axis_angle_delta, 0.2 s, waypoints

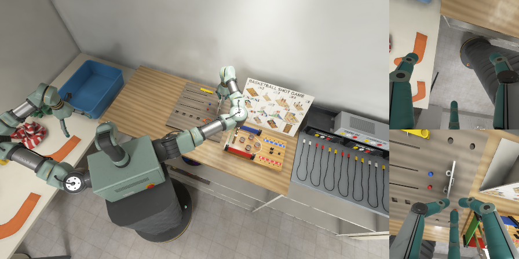R 339 -662 163, 0 0 -100, -87 -49 0, 21, tips 0 -19 147, 17 9 146, -16 10 147. L 399 212 329, 0 0 -100, 0 -100 0, 142, tips 0 82 147, 71 -41 147, -71 -41 147. Base. Camera -377 -165 1277, 45 -18 -87, -38 -92 0

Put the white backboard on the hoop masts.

right position: 0.9 -0.2 -0.3; rotation: 0.01 0.01 1.00 12.0; gripper: 2.2; thumb: 0.0 0.0 0.0; index: -0.1 0.0 0.0; middle: 0.0 0.0 0.0
left position: 0.0 0.0 0.0; rotation: -0.59 0.81 0.07 0.1
base: 0.0 0.0 0.0
